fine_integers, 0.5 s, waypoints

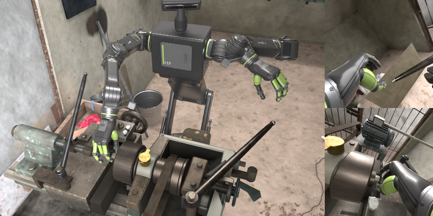R 741 -30 1111, 11 25 -96, 98 -17 7, 6, tips 15 36 124, 20 71 126, 5 42 112, -12 92 122, -27 91 109. L 441 468 1274, 18 38 -91, -40 -81 -42, 47, tips 15 -16 124, 21 -77 125, 3 -78 125, -12 -79 122, -27 -80 109. Camera 1326 413 1940, -70 -29 -66, -35 94 -4
74070,-3018,111061,-22832,-19365,-3767,562,1490,3585,12364,1972,7079,12621,503,4216,11217,-1248,9166,12185,-2691,9101,10853,44131,46832,127391,-26418,6153,-1283,4678,1529,-1586,12423,2075,-7748,12540,349,-7779,12501,-1241,-7866,12179,-2739,-8028,10919

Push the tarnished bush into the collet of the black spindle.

74088,-3393,110696,-22788,-19351,-3684,0,1799,5095,11831,1967,5691,12313,470,4105,11221,-1251,9148,12185,-2724,9244,10797,44148,46878,127367,-26412,6158,-1280,4684,1552,-1605,12442,2146,-7757,12514,346,-7823,12515,-1243,-7848,12177,-2761,-8026,10901
